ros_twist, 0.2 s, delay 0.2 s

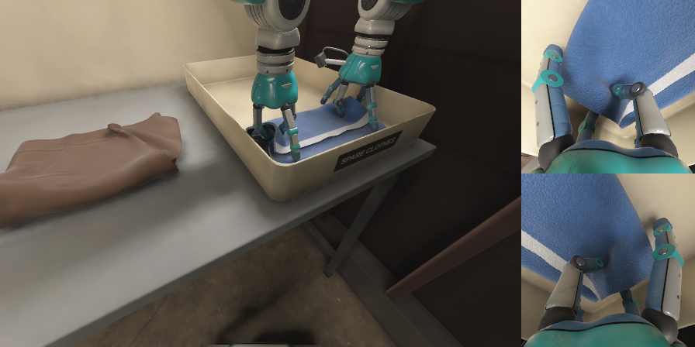R 614 -210 828, -2 5 -100, 48 -88 -5, 6, tips 0 -10 121, 78 0 121, 0 9 120, -84 0 118. L 510 -28 827, 2 -4 -100, 47 -88 4, 4, tips 0 11 122, 78 0 121, 0 -7 121, -78 0 121. Base. Head 0 43. Camera 160 0 1045, 73 0 -68, 0 -100 0

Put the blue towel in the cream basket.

right_twist: {linear: {x: 0.005, y: -0.007, z: 0.001}, angular: {x: -0.02, y: 0.00, z: 0.00}}
right_gripper: {position: 0.074}
right_thumb: {thumb_x: 0.000, thumb_y: -0.016, thumb_z: -0.001}
right_index: {index_x: 0.016, index_y: 0.000, index_z: -0.009}
right_middle: {middle_x: 0.000, middle_y: 0.008, middle_z: 0.001}
right_ring: {ring_x: 0.000, ring_y: 0.000, ring_z: 0.000}
left_twist: {linear: {x: -0.001, y: 0.008, z: 0.003}, angular: {x: 0.09, y: 0.01, z: 0.00}}
left_gripper: {position: 0.079}
left_thumb: {thumb_x: 0.000, thumb_y: 0.050, thumb_z: -0.010}
left_index: {index_x: 0.022, index_y: 0.000, index_z: -0.017}
left_middle: {middle_x: 0.000, middle_y: -0.010, middle_z: -0.006}
left_ring: {ring_x: -0.020, ring_y: 0.000, ring_z: -0.014}
cmd_vel: {linear: {x: 0.000, y: 0.000}, angular: {z: 0.00}}
head: {pan: 0.00, tilt: 0.00}
